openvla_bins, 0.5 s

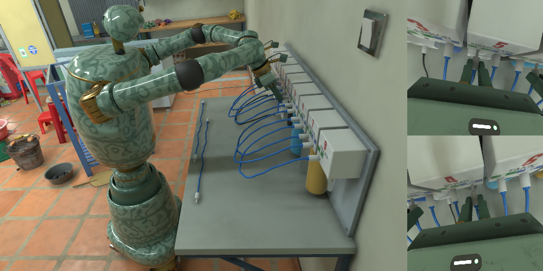R 292 -150 1006, 58 71 40, -6 53 -85, 14. L 302 -231 1132, 58 70 41, -6 54 -84, 14. Base. Camera 664, -11 -84 -53

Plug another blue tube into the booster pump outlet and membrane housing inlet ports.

152 128 126 127 131 122 0 151 129 126 128 131 123 0 127 128 128
